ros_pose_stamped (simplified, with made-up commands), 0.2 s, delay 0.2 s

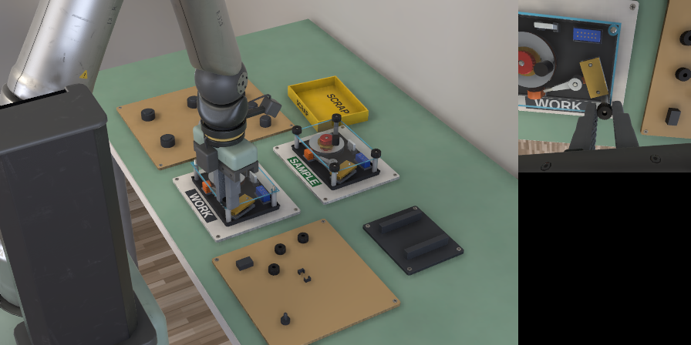R 137 -309 862, 0 0 -100, -98 -18 0, 17. Base. Camera -770 95 1657, 71 -36 -60, -46 -89 -2
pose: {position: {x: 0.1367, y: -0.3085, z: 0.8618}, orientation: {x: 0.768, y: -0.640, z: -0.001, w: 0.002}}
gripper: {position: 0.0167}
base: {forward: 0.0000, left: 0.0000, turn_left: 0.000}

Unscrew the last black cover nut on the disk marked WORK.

pose: {position: {x: 0.1366, y: -0.3085, z: 0.8618}, orientation: {x: 0.741, y: -0.671, z: -0.001, w: 0.002}}
gripper: {position: 0.0268}
base: {forward: -0.0001, left: 0.0000, turn_left: 0.000}
